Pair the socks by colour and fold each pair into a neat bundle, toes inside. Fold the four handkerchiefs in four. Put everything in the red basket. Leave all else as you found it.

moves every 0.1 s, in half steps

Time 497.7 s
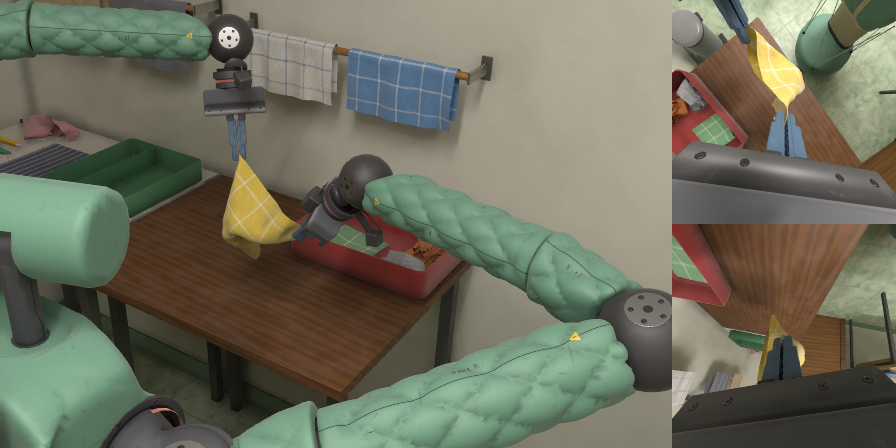C529 R482674546449573546468533411002e586635421 L453652573509594467401504485002e323596567

R516466491485508486500 L502526496480476492500e485552533
R516462491486508488500 L501528494480474492500e482564540
R515460494485508489500 L499530496477474492500e481562536
R515458494485508489500 L500528497477476492500e482548526
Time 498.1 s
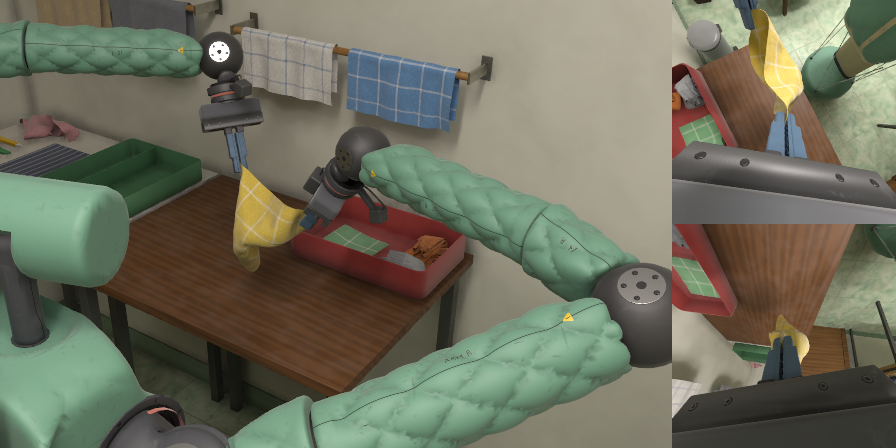C529 R485667544458582540465526410002e583627421 L453658573521587456406506466002e317607573

R514458492485510489500 L503528498477476492500
R513458491486510488500 L504528495478476494500
R511460492486508488500e476458518 L504528495478474494500
R511462495485508489500 L505528496480474492500
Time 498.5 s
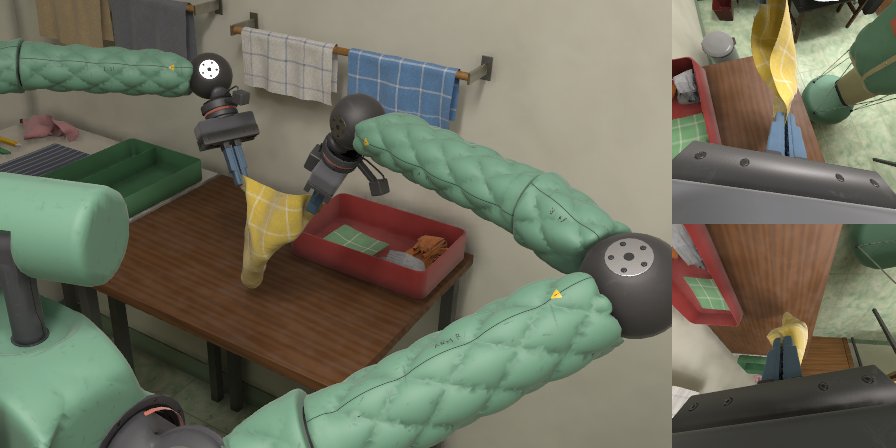C529 R488659543468589533461520410002e579618422 L454664573533578448414503450002e311614575

R506464495485508489500 L505528496479476491500
R505466496485508489500 L505526496479478488500
R505466496486508488500 L510526493478480484500
R503468498486508488500 L513524488480482480500
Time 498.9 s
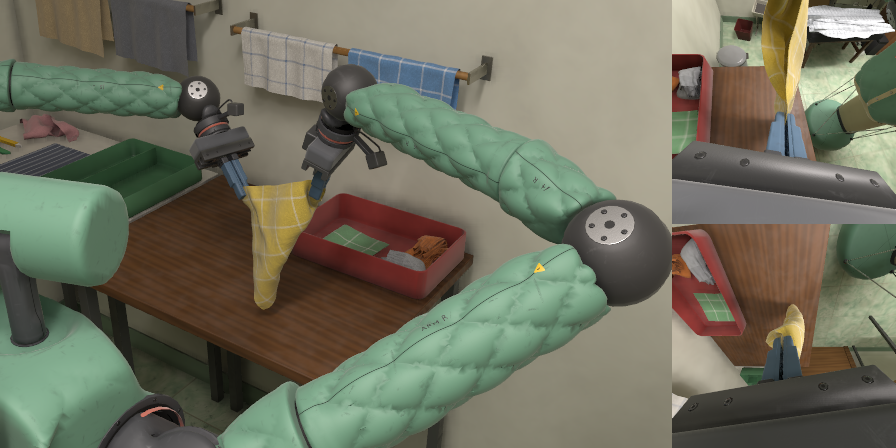C529 R489653543476593526458514410002e574610425 L455670573546568444422501438002e305623577

R500466497486508488500 L520524480480484480500
R497468500485508489500 L524524475481484477500
R496468501485508489500e465462533 L530524473481484477500
R494468502485508489500 L532526469481484477500
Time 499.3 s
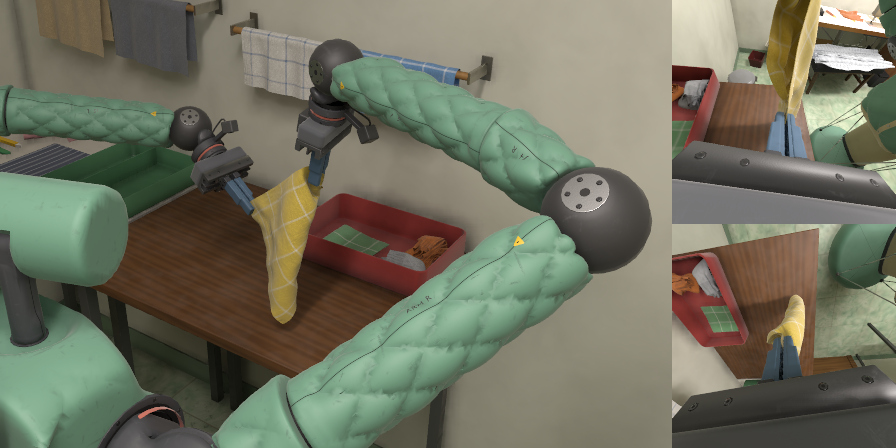C529 R489647543485597517454508412002e567602430 L459676569562552441430503429002e301635580

R492468503486510488500 L535526467479484478500
R491470501486508488500 L536526464479484478500
R490468503486508488500 L541526461479484478500
R488468504486508488500 L539524462482484478500
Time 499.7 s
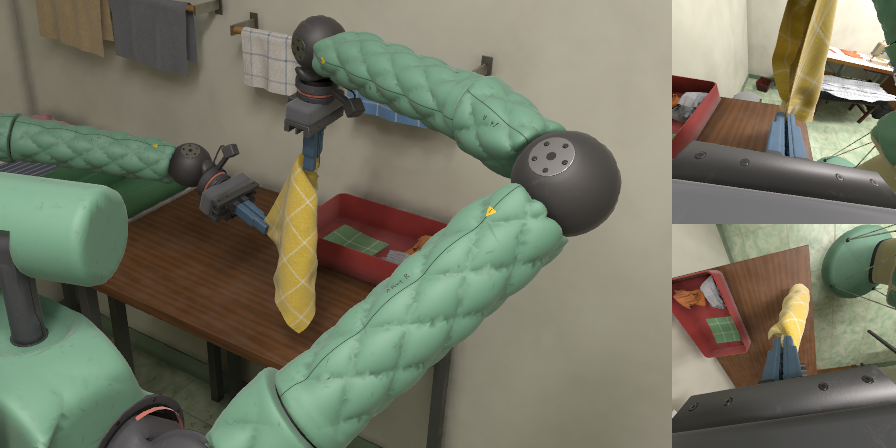C529 R487640545495600506448503414002e559594436 L468682562577530443440502420002e301647584

R490476503489506491500 L531518468484486482500
R491482501491506494500 L521514475488490487500
R497488500 L512506486494494492500
hold
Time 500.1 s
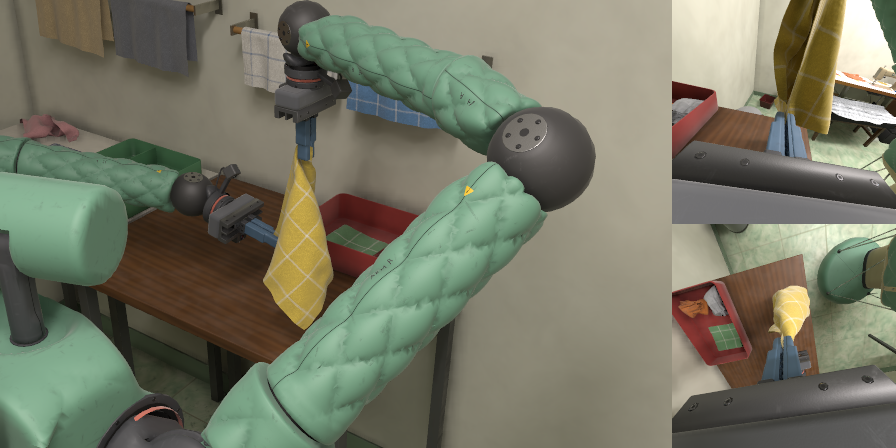C529 R485637546500600500445500417002e554590440 L473686557583517447447500415002e302658587

hold
L500498497
hold
hold
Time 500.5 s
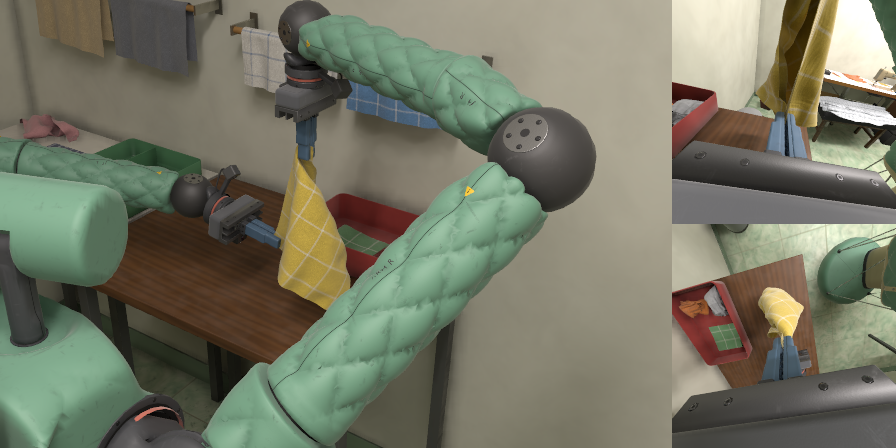C529 R485637546500600500445500417002e554590440 L473686557584517448447501415002e302658587

hold
hold
hold
hold
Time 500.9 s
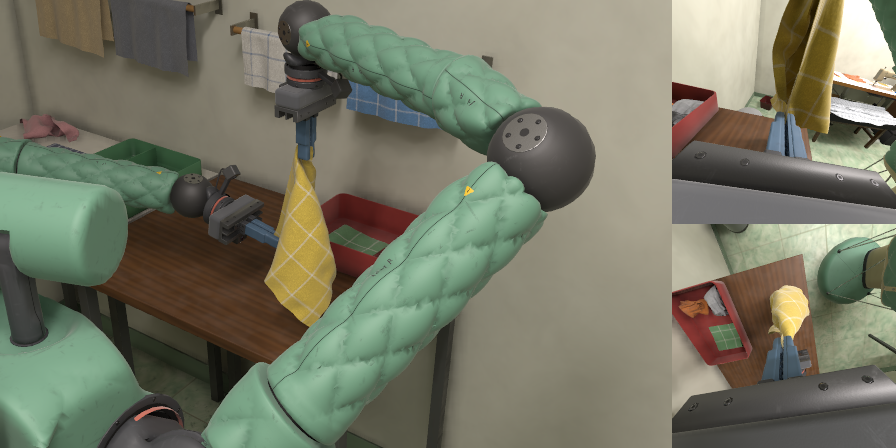C529 R485637546500600500445500416002e554590440 L473686557584517448447500415002e302658587

hold
hold
hold
hold
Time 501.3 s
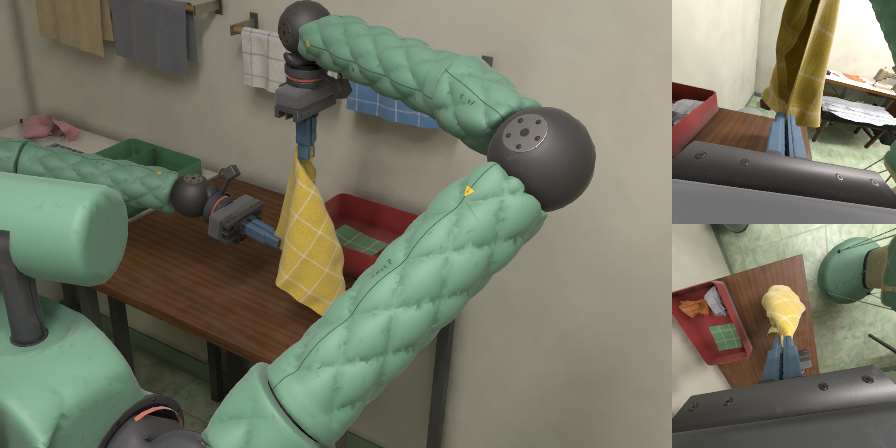C529 R485637546500600500445500417002e554590440 L473686557584517448447500415002e302658587

hold
hold
hold
hold
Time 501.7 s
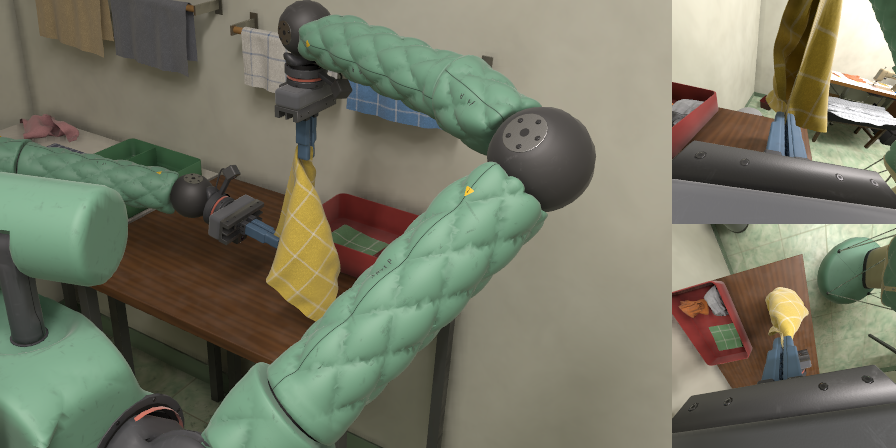C529 R485637546500600500445500416002e554590440 L473686557584517448447500415002e302658587

hold
hold
hold
hold
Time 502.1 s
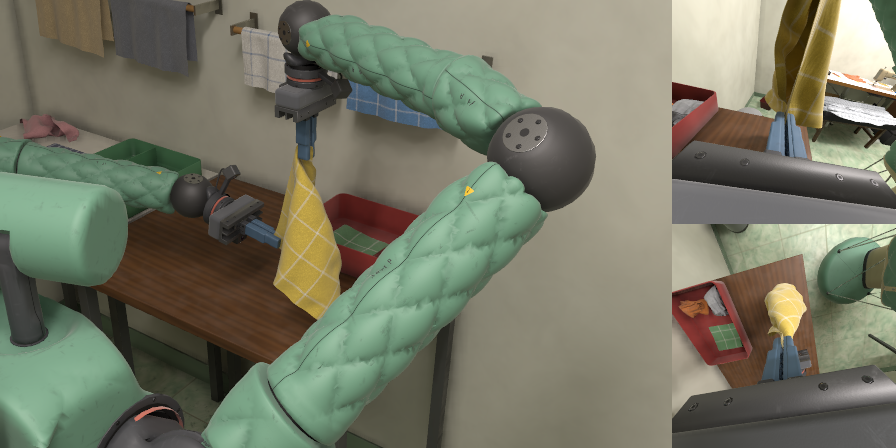C529 R485637546500600500445500416002e554590440 L473686557584517448447500415002e302658587

hold
hold
hold
hold
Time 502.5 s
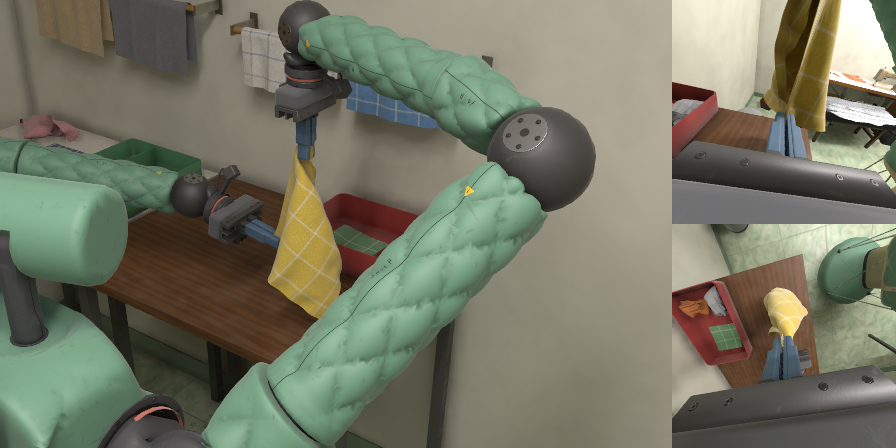C529 R485637546500600500445500416002e554590440 L473686557584517448447500415002e302658587

hold
hold
L502492496
L504486495
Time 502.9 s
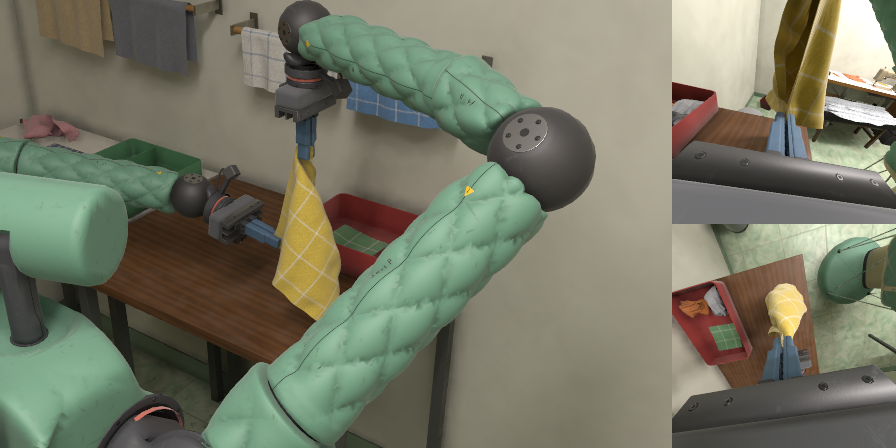C529 R485637546500600500445500416002e554590440 L473685557584517448447500415002e302658587

L505482494
L505482494
L504488495
hold
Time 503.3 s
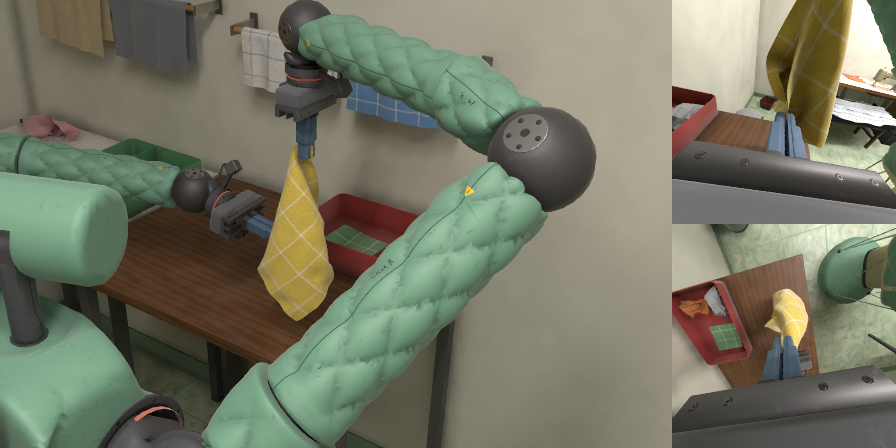C529 R485637546500600500445500416002e554590440 L474683556583517448447501415002e303656587

L500496497
hold
hold
hold
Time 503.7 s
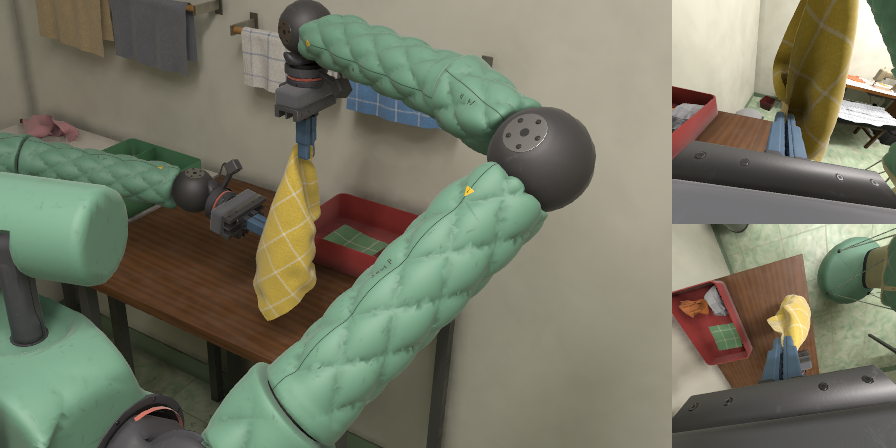C529 R485637546500600500445500416002e554590440 L474683556583517448447501415002e303656587

L502496496
L504496495
hold
hold
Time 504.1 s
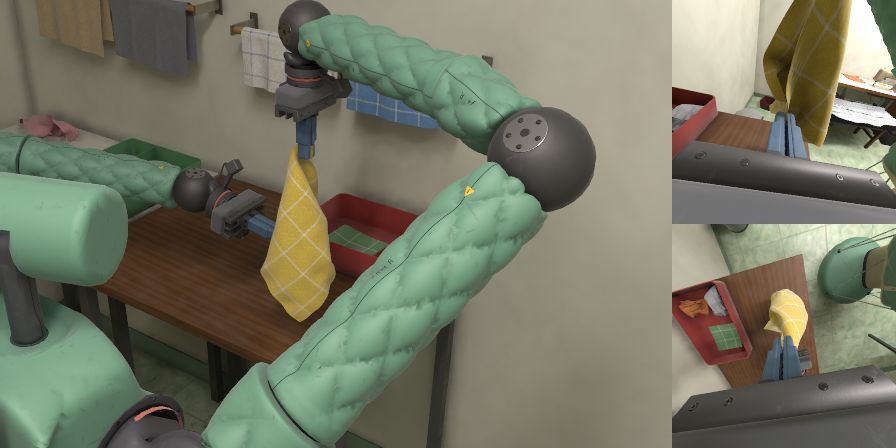C529 R485637546500600500445500416002e554590440 L474682556583517447447501415002e303656587

hold
hold
hold
L500498497500500500538
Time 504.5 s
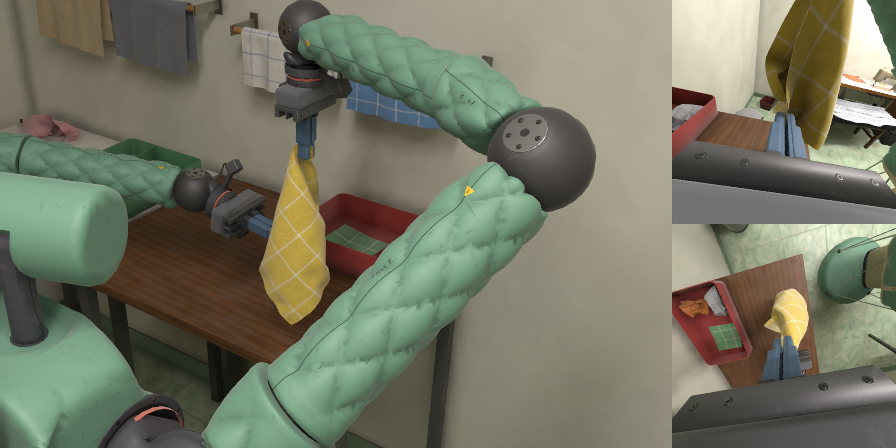C529 R485637546500600500445500416002e554590440 L474682556583517447447501415002e303656587

hold
hold
hold
hold
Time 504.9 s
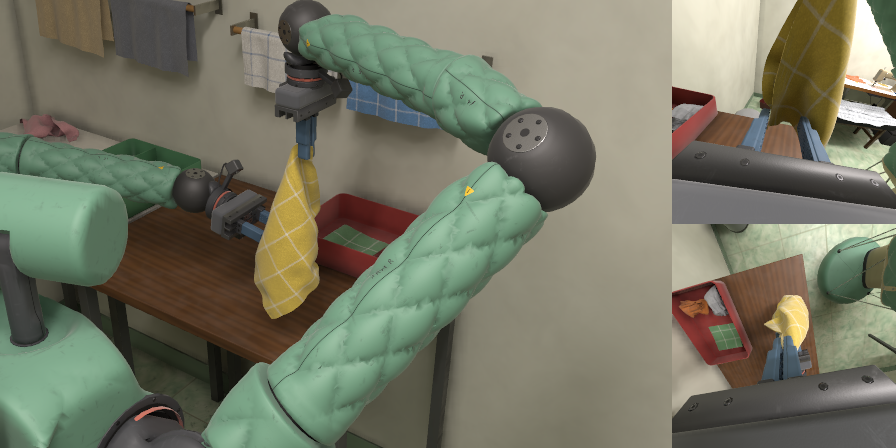C529 R485637546500600500445500416002e554590440 L474683556583517447447501415040e303656587

hold
hold
hold
hold
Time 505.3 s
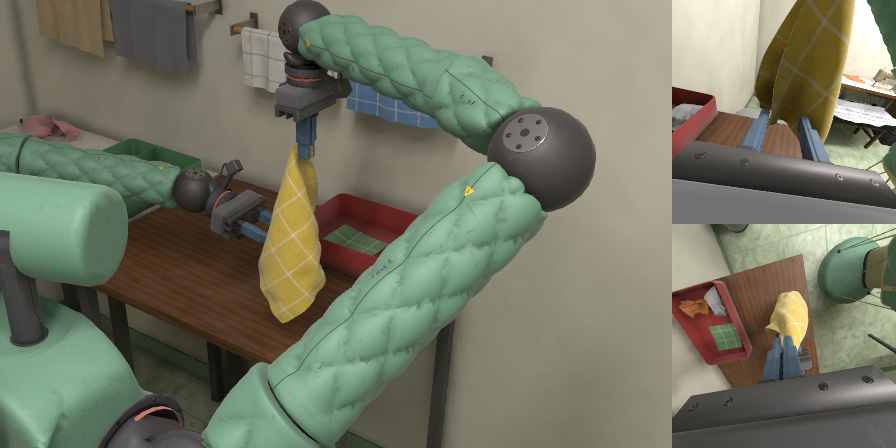C529 R485637546500600500445500416002e554590440 L474683556583517447447501415040e303656587

hold
hold
hold
hold
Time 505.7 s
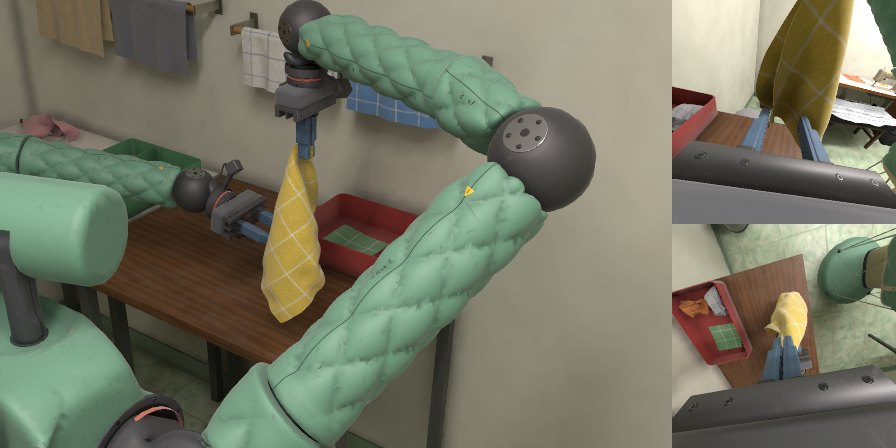C529 R485637546500600500445500416002e554590440 L474683556583517447447501415040e303656587

hold
hold
hold
hold
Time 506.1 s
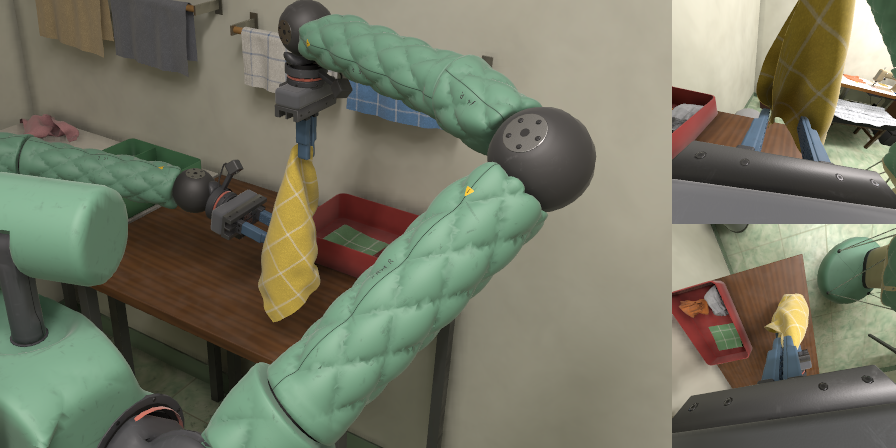C529 R485637546500600500445500416002e554590440 L474683556583517447447501415040e303656587

hold
hold
hold
hold
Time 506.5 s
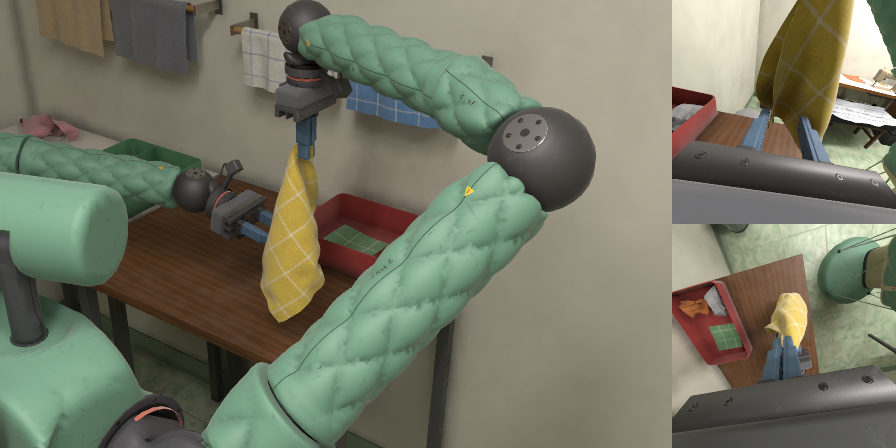C529 R485637546500600500445500416002e554590440 L474683556583517447447501415040e303656587

hold
hold
hold
hold
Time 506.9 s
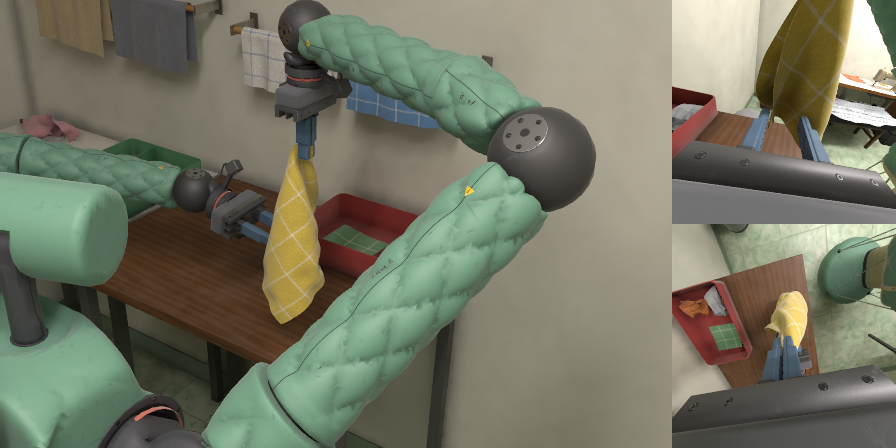C529 R485637546500600500445500416002e554590440 L474683556583517447447501415040e303656587

hold
hold
hold
hold
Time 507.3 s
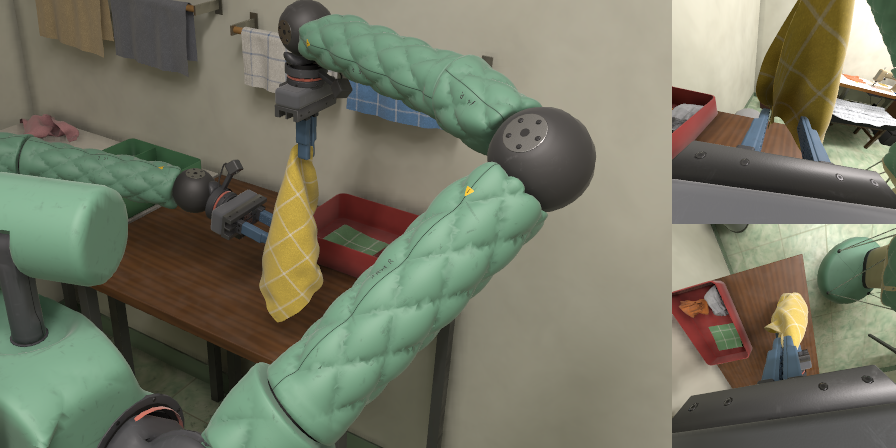C529 R485637546500600500445500416002e554590440 L474683556583517447447501415040e303656587

hold
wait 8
L497496500
L494496502
L491494504
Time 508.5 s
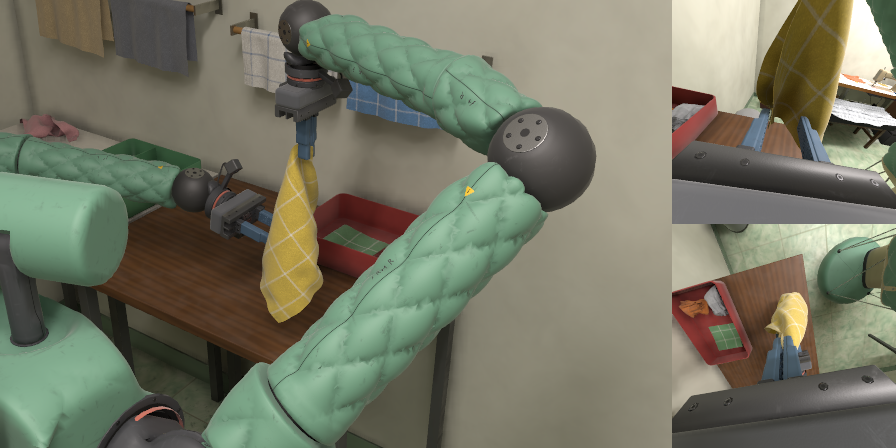C529 R485637546500600500445500416002e554590440 L474682556583517447447501415040e303656587

L490494503
L493494500
L495496496
L496498491e503496500
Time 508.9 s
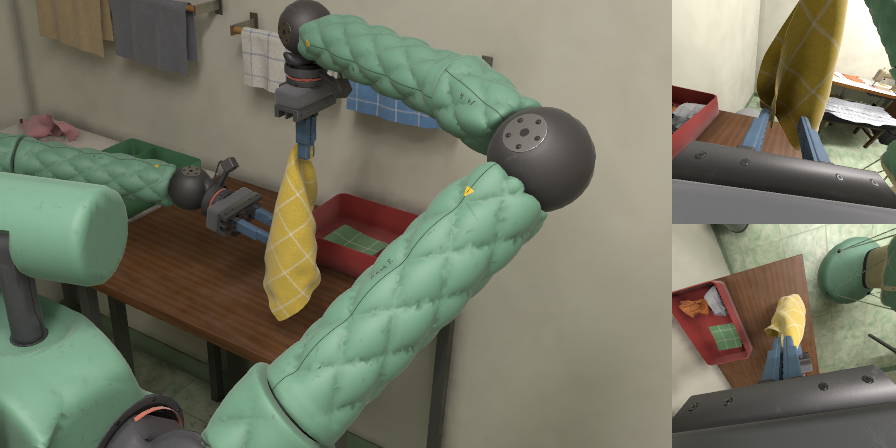C529 R485637546500600500445500416002e554590440 L472682557583517448447501415040e301656586

L493498487
L494496485
R499496496 L493496487
hold
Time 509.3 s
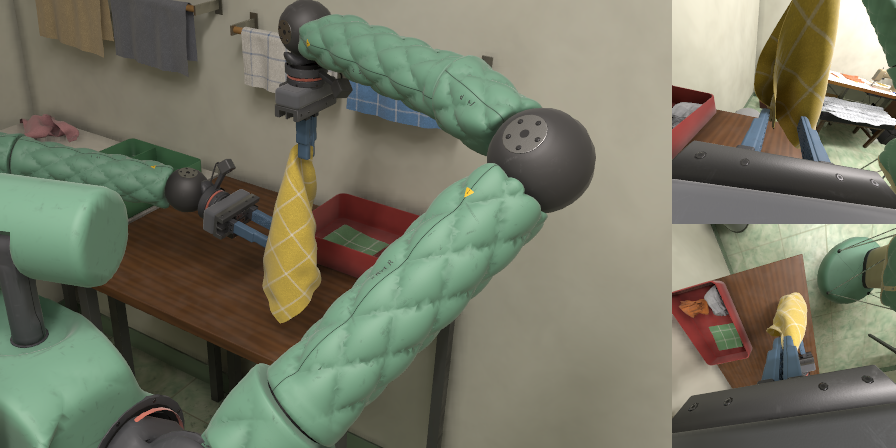C529 R485637546500600500445500417002e554590440 L470682555583517447447501415040e300655585

hold
hold
hold
hold
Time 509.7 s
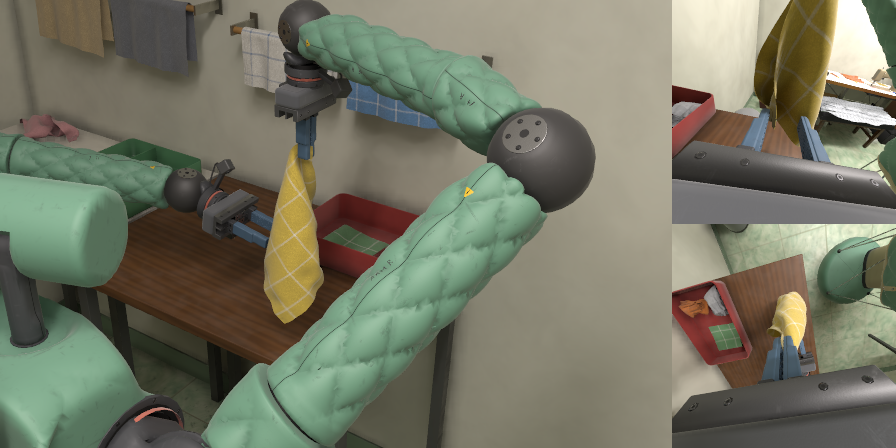C529 R485637546500600500445500416002e554590440 L470682555583517447447501415040e300655585

hold
hold
hold
hold
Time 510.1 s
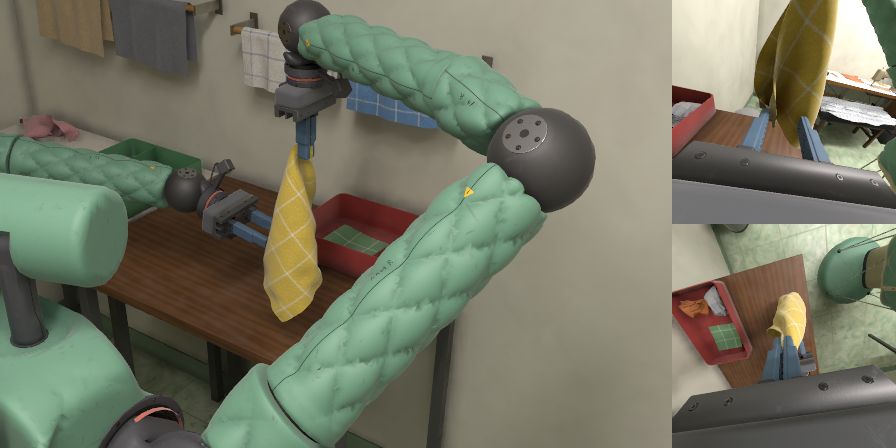C529 R485637546500600500445500416002e554590440 L470682555583517447447501415040e300655585

hold
hold
hold
hold
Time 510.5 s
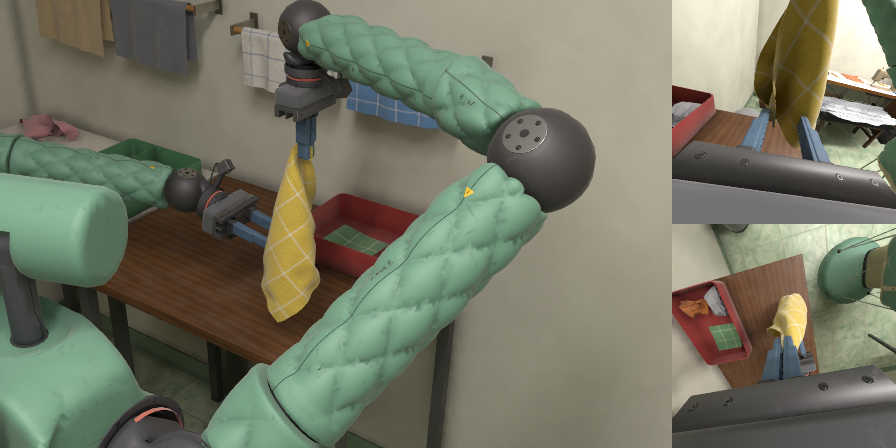C529 R485637546500600500445500416002e554590440 L470682555583517447447501415040e300655585

L499496498
L494496499
L491496501
L488496501
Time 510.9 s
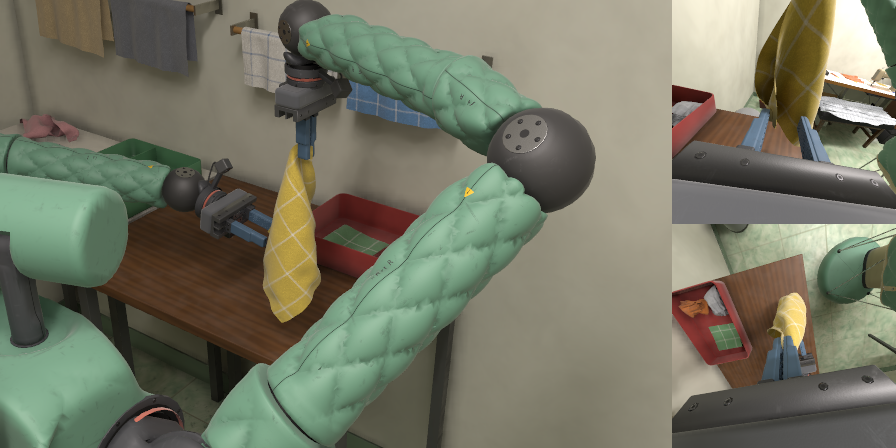C529 R485637546500600500445500416002e554590440 L469682556583517448447501415040e298655584

L488496501
L488496501
L491496501
L493496500
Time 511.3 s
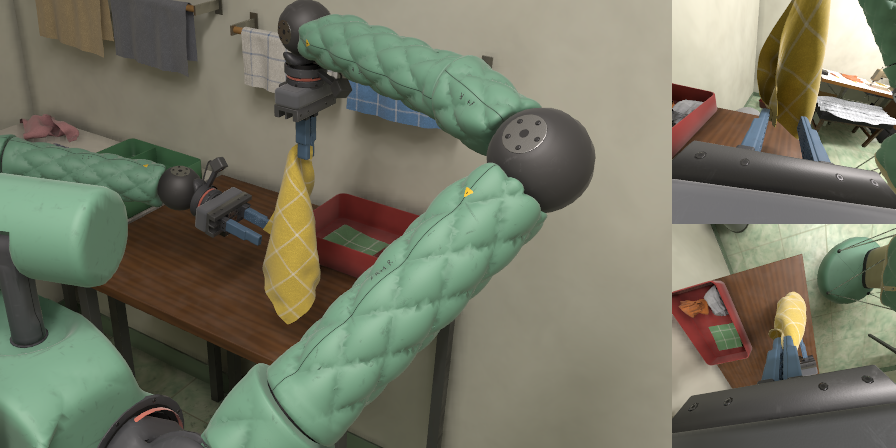C529 R485637546500600500445500416002e554590440 L467681556583517447447501415040e296656583

hold
hold
L500498497
hold
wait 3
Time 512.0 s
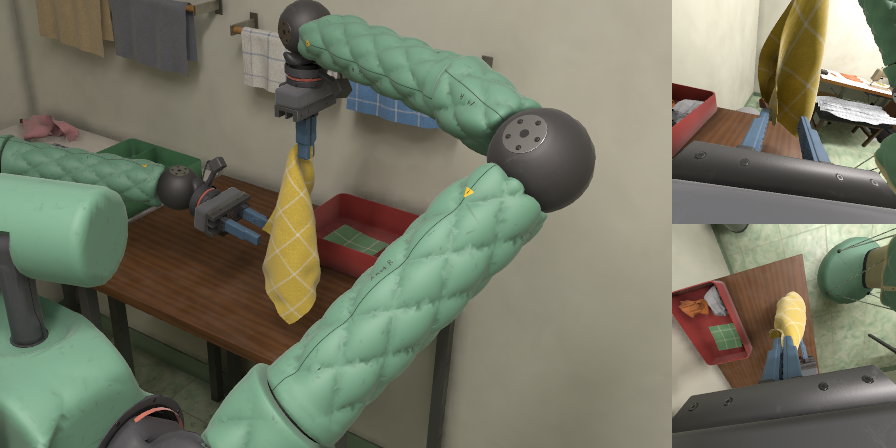C529 R485637546500600500445500416002e554590440 L466681557583517447447501415040e295656583

hold
hold
hold
hold
L497498502
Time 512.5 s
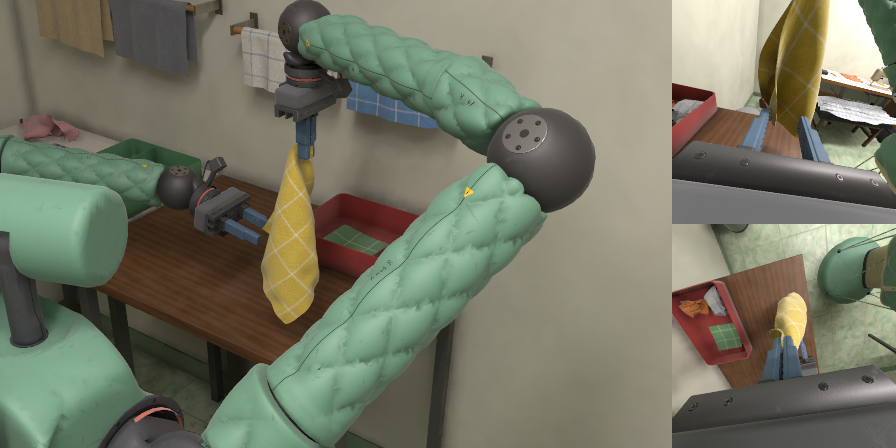C529 R485637546500600500445500416002e554590440 L466681557583517447447501415040e295656583

L492500506
L485500513
L482502516
L480502517
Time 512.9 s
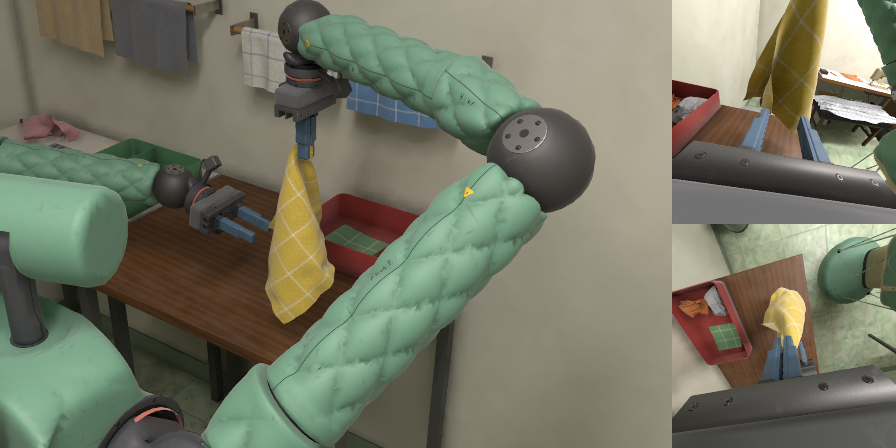C529 R485637546500600500445500416002e554590440 L463682559583517448447501415040e293657582

L481502518
L480500520
L480502520
L480502520
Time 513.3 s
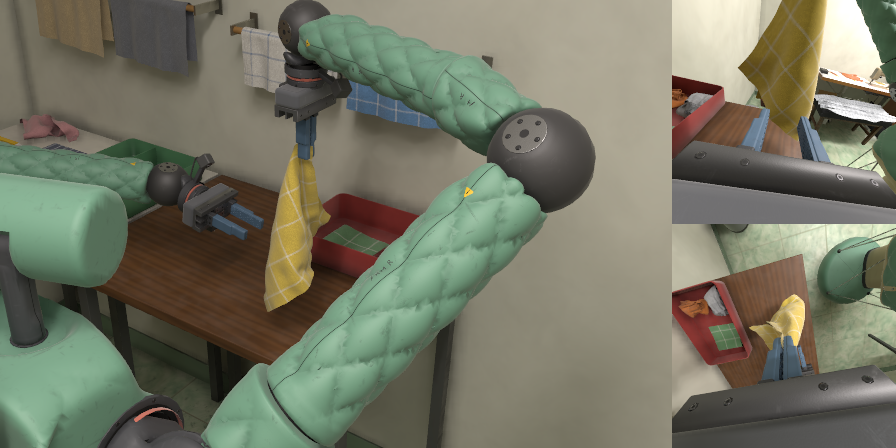C529 R485637546500600500445500416002e554590440 L459683564583517447447501415040e289659580

L481502518
L485500513
L489500508
L495498504
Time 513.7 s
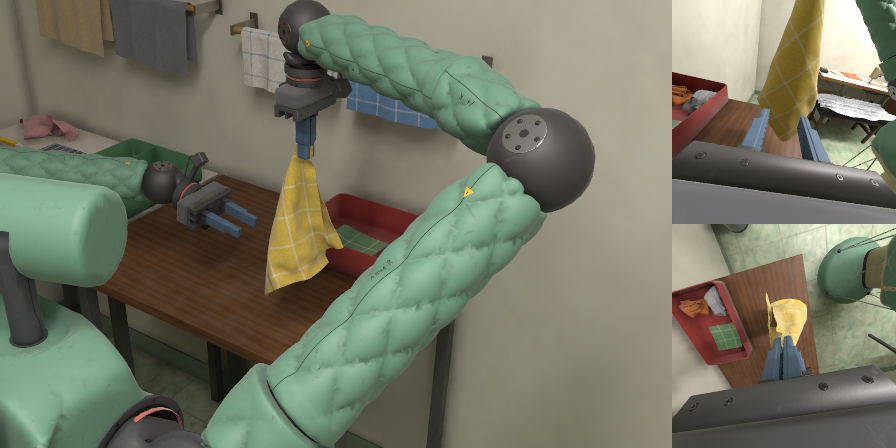C529 R485637546500600500445500416002e554590440 L456684568583517447447501415040e286660578

hold
hold
hold
hold
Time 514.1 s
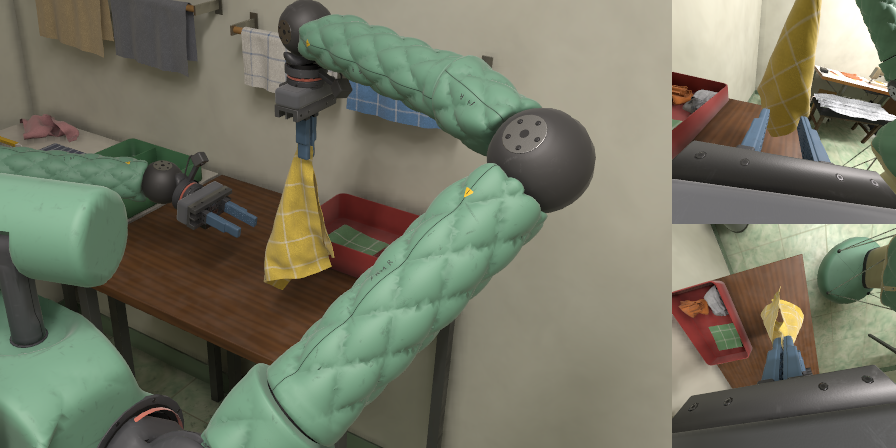C529 R485637546500600500445500416002e554590440 L456684568583517447447501415040e286660578

hold
hold
hold
hold
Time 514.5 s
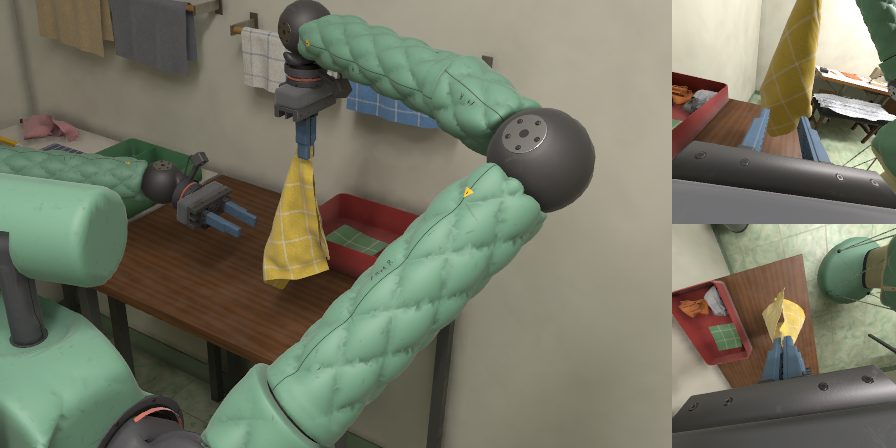C529 R485637546500600500445500416002e554590440 L456684568583517447447501415040e286660578

hold
hold
hold
hold
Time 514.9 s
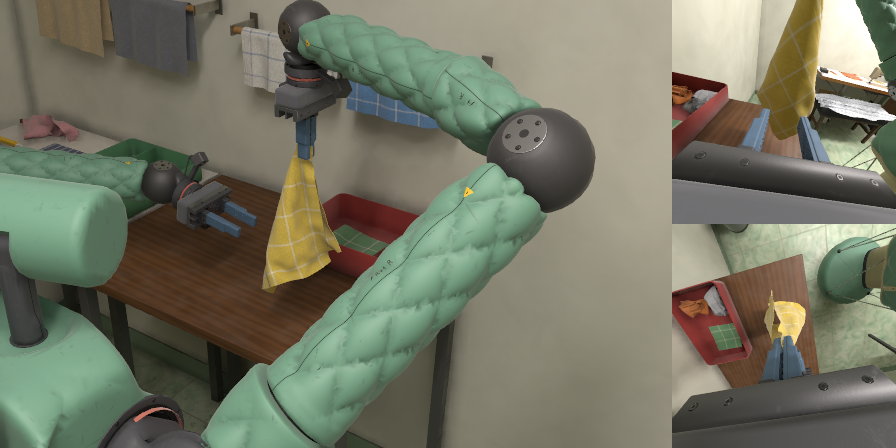C529 R485637546500600500445500416002e554590440 L456684568583517447447501415040e286660578

hold
hold
hold
hold
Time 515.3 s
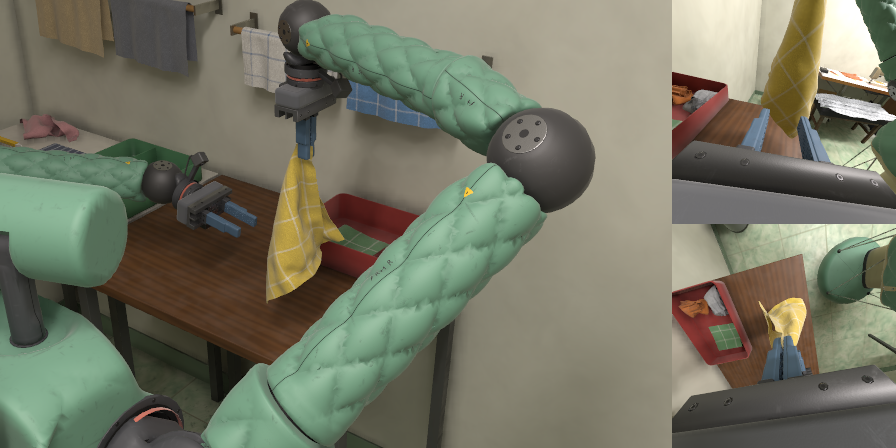C529 R485637546500600500445500416002e554590440 L456684568583517447447501415040e286660578

hold
hold
hold
hold
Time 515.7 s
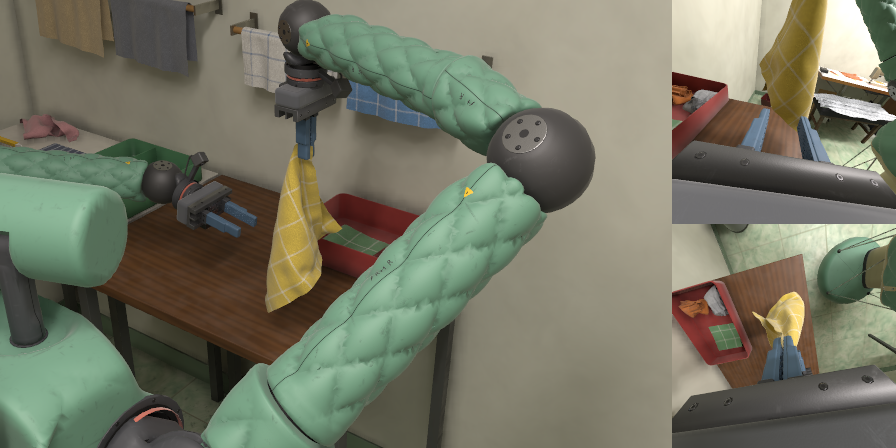C529 R485637546500600500445500416002e554590440 L456684568583517447447501415040e286660578

hold
hold
hold
hold
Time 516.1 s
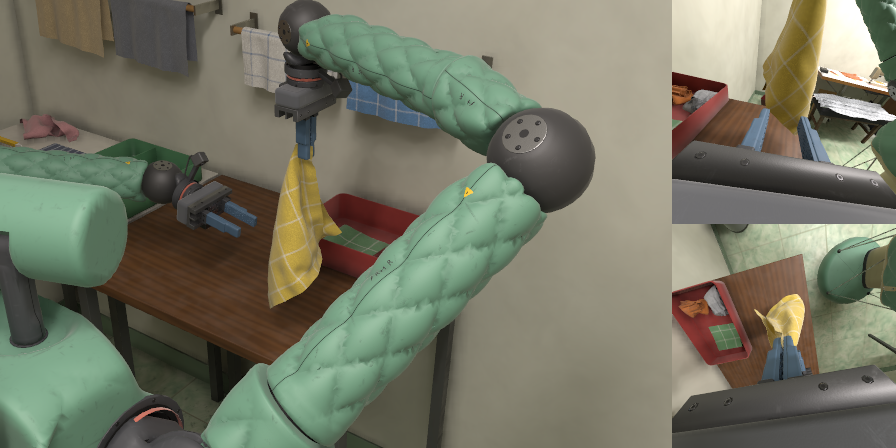C529 R485637546500600500445500416002e554590440 L456684568583517447447501415040e286660578

hold
hold
hold
hold
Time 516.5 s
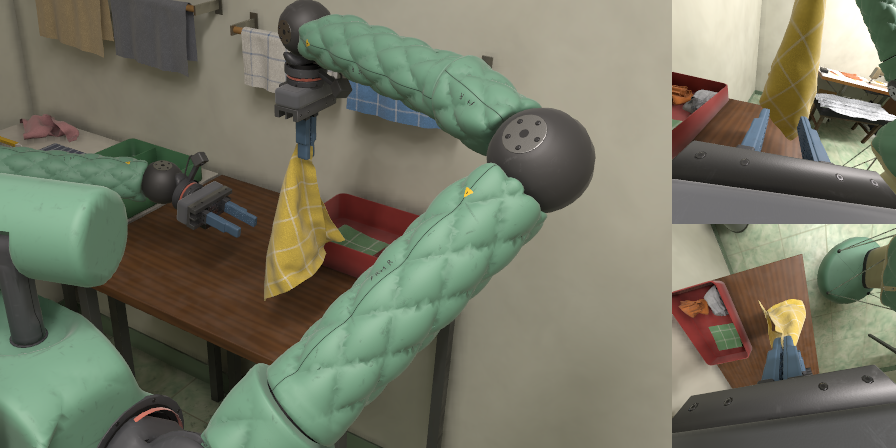C529 R485637546500600500445500416002e554590440 L456684568583517447447501415040e286660578

hold
hold
hold
hold
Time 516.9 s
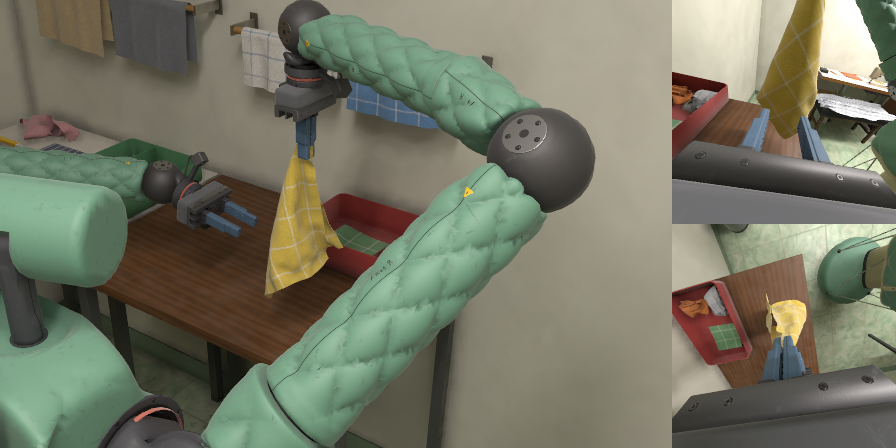C529 R485637546500600500445500416002e554590440 L456684568583517447447501415040e286660578

hold
hold
hold
hold
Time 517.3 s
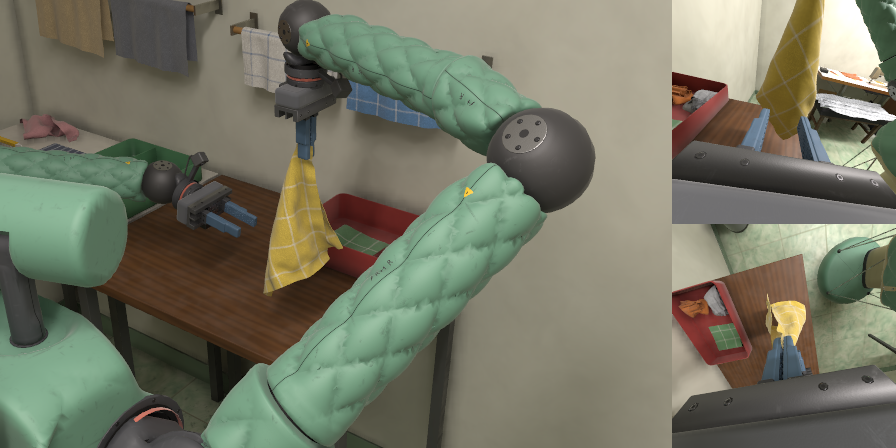C529 R485637546500600500445500416002e554590440 L456684568583517447447501415040e286660578

hold
hold
hold
hold
